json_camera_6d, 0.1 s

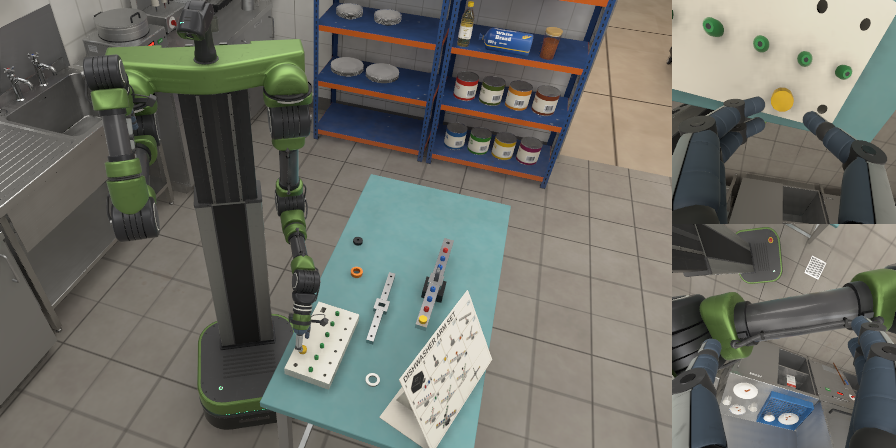R -528 -217 1384, -3 73 68, 17 67 -72, 126, tips 0 -75 146, 12 74 147, -12 74 147. L -113 393 1795, -3 74 67, -15 66 -73, 38, tips 0 28 145, 12 -27 147, -12 -27 146. Base. Camera 2451, 3 -74 -68
{"right": {"position": [-0.528, -0.217, 1.384], "rotation": [0.984, -0.096, 0.147, 0.173, 0.672, -0.720], "gripper": 0.126, "thumb": [0.000, -0.075, 0.146], "index": [0.012, 0.074, 0.147], "middle": [-0.012, 0.074, 0.147]}, "left": {"position": [-0.113, 0.393, 1.795], "rotation": [0.988, 0.127, -0.093, -0.154, 0.661, -0.735], "gripper": 0.038, "thumb": [0.000, 0.028, 0.145], "index": [0.012, -0.027, 0.147], "middle": [-0.012, -0.027, 0.146]}, "base": [0.000, 0.000, 0.000]}

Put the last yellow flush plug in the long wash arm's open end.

{"right": {"position": [-0.528, -0.217, 1.384], "rotation": [0.984, -0.094, 0.149, 0.173, 0.672, -0.720], "gripper": 0.126, "thumb": [0.000, -0.075, 0.146], "index": [0.012, 0.074, 0.147], "middle": [-0.012, 0.074, 0.147]}, "left": {"position": [-0.114, 0.405, 1.808], "rotation": [0.987, 0.128, -0.092, -0.155, 0.668, -0.728], "gripper": 0.037, "thumb": [0.000, 0.028, 0.145], "index": [0.012, -0.027, 0.147], "middle": [-0.012, -0.027, 0.146]}, "base": [0.000, 0.000, 0.000]}
